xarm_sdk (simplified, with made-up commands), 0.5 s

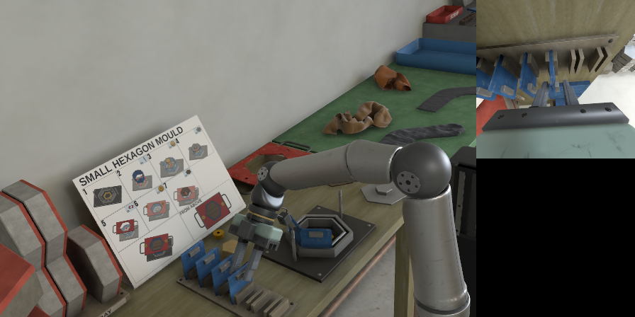R 182 -397 875, 64 0 -76, 0 100 0, 28. Base. Camera 844 287 1660, -63 -62 -46, -65 75 -11
arm.set_servo_cartesian([182.3, -396.9, 875.5, -179.9, 40.1, 179.8])
arm.set_gripper_position(220)
base.move(0.0, 0.0, 0.0)

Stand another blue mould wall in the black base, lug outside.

arm.set_servo_cartesian([181.6, -396.8, 875.4, -179.8, 40.1, 179.9])
arm.set_gripper_position(4)
base.move(-0.1, 0.0, 0.0)
